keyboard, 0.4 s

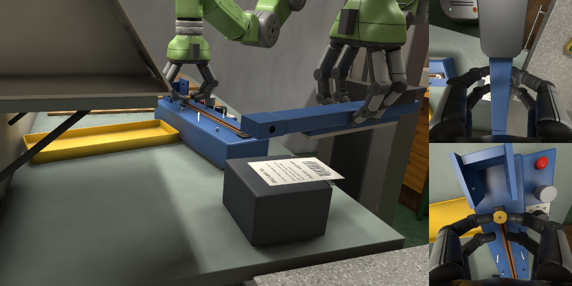R -51 215 849, 1 100 -3, 93 0 36, 20, tips 18 -18 131, 18 18 131, -18 16 131, -18 -16 131. L 203 132 517, 0 100 0, 52 0 -86, 29, tips 19 22 146, 18 -23 146, -18 -23 146, -18 22 146. Base. Camera 292, 2 35 94, 100 -5 0

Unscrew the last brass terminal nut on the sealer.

R> d2 q6 x19 thumb 0 6 -3 index 0 -9 -5 middle 0 -9 -5 ring 0 9 -4 L> x15
